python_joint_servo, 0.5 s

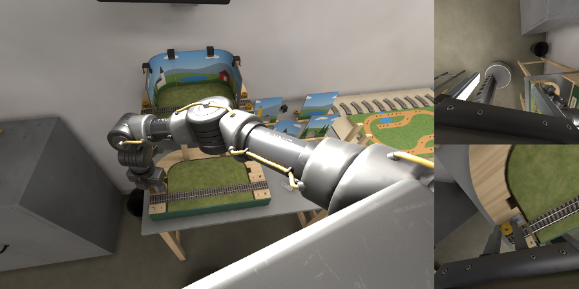R joints 70 -13 -100 48 -73 -10 5, 518 47 80, -1 0 -100, -56 -83 0, 23. L joints 164 59 -135 135 -84 39 -151, 330 400 498, 0 -1 -100, 82 -57 0, 110. Torso joints 928. Base. Head -23 52. Camera 119 -30 766, 57 -24 -79, -39 -92 0
right.servo_j([1.226, -0.226, -1.741, 0.833, -1.279, -0.177, 0.083])
right.gripper.move(0.023)
left.servo_j([2.867, 1.022, -2.349, 2.360, -1.463, 0.688, -2.628])
left.gripper.move(0.110)
torso.move(0.928)
base.move(0.000, 0.000, 0.000)
head.move(-0.403, 0.907)

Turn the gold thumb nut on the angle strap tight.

right.servo_j([1.192, -0.217, -1.645, 0.818, -1.317, -0.265, 0.416])
right.gripper.move(0.000)
head.move(-0.401, 0.907)
